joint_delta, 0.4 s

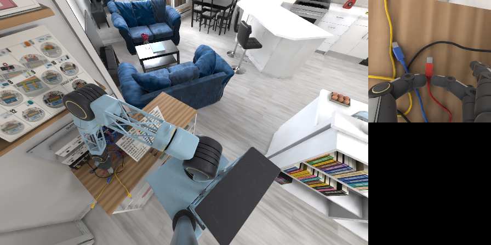R joints -27 69 15 98 -18 1 34, 571 487 851, 6 32 -95, 97 22 13, 7, tips 0 -18 158, 30 95 176, 0 13 160, -30 97 175. Torso joints 760. Base. Camera -6 158 1898, 41 -35 -84, -65 -76 0

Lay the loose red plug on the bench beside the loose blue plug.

R521484538538429531416493t500509495i500500500m500487492r500498501 B500500500
